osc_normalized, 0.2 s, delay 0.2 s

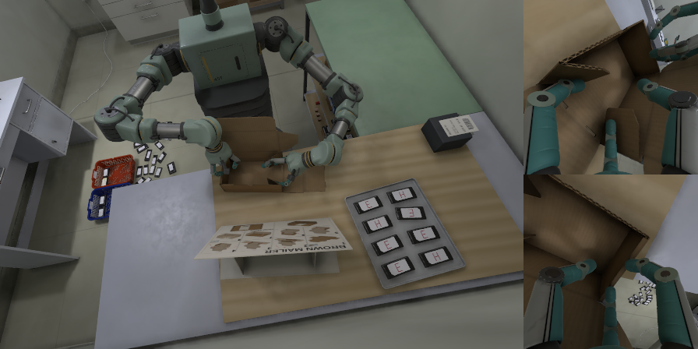R 449 -82 948, 0 -1 -100, -25 -97 1, 49, tips 0 -33 146, 28 16 147, -29 16 147. L 491 96 904, -19 -83 -53, -12 -52 85, 85, tips 0 51 147, 43 -25 146, -43 -25 146. Base. Camera 926 90 1785, -44 -4 -90, 17 98 -13

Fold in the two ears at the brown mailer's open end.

[0.037, -0.069, 0.001, 0.006, 0.003, 0.061, 0.23, 0.000, 0.000, 0.000, 0.010, 0.006, -0.006, 0.000, 0.000, 0.000, -0.003, -0.057, -0.004, 0.002, -0.002, 0.058, -0.20, 0.000, 0.000, 0.000, 0.000, 0.000, 0.000, 0.000, 0.000, 0.000, 0.000, 0.000, 0.000]
